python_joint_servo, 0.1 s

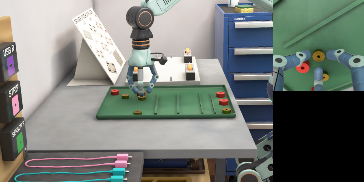R joints -35 44 68 -8 58 2, 496 354 798, 1 0 -100, 81 59 1, 34, tips 0 -25 147, 22 13 147, -22 13 147. Torso joints 159. Base. Camera 208 1843 1238, 19 -94 -28, -98 -19 -4
arm.servo_j([-0.604, 0.771, 1.189, -0.135, 1.013, 0.037])
arm.gripper.move(0.034)
arm.move_thumb(0.000, -0.025, 0.147)
arm.move_index(0.022, 0.013, 0.147)
arm.move_middle(-0.022, 0.013, 0.147)
torso.move(0.159)
base.move(0.000, 0.000, 0.000)

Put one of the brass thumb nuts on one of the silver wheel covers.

arm.servo_j([-0.599, 0.790, 1.185, -0.135, 0.998, 0.034])
arm.move_index(0.023, 0.013, 0.146)
